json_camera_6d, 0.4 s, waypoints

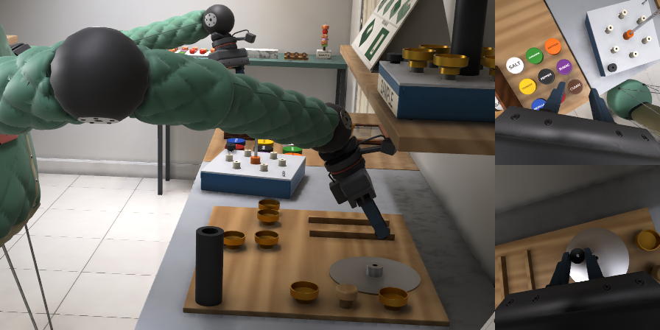R 239 112 1318, 49 85 20, -7 27 -96, 27. L -28 -199 2036, 25 97 0, -69 18 -70, 46. Base. Camera 547, 3 -96 -27
{"right": {"position": [0.239, 0.112, 1.318], "rotation": [0.870, -0.455, -0.189, -0.068, 0.268, -0.961], "gripper": 0.027}, "left": {"position": [-0.028, -0.199, 2.036], "rotation": [0.682, -0.176, -0.709, -0.687, 0.175, -0.705], "gripper": 0.046}, "base": [0.000, 0.000, 0.000]}

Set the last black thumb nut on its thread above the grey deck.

{"right": {"position": [0.188, 0.058, 1.449], "rotation": [0.870, -0.493, 0.016, 0.171, 0.271, -0.947], "gripper": 0.014}, "left": {"position": [-0.030, -0.181, 2.011], "rotation": [0.915, -0.198, -0.351, -0.300, 0.246, -0.922], "gripper": 0.046}, "base": [0.000, 0.000, 0.000]}
